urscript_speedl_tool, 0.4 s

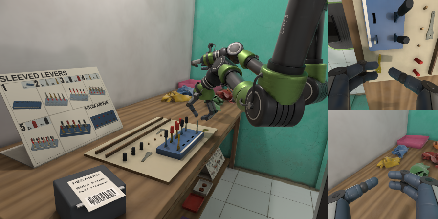R 189 95 1223, -32 39 86, 95 8 31, 19, tips 0 -18 130, 12 18 130, -12 17 131. L 163 287 917, -4 100 8, -80 -8 60, 19, tips 0 19 130, 12 -17 130, -12 -17 130. Base. Camera 364, 1 27 96, 100 -4 0

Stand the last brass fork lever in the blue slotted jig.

speedl(in_tool([0.019, 0.063, 0.045, -0.03, -0.18, 0.44]), a=5) # right
rq_move(218) # right
set_thumb([0.000, 0.000, 0.000]) # right
set_index([0.000, 0.000, 0.000]) # right
set_middle([0.000, 0.000, 0.000]) # right
speedl(in_tool([-0.010, -0.008, 0.035, 0.09, 0.05, 0.02]), a=5) # left
rq_move(216) # left
set_thumb([0.000, 0.000, 0.000]) # left
set_index([0.000, 0.000, 0.000]) # left
set_middle([0.000, 0.000, 0.000]) # left
set_base([0.000, 0.000, 0.000])
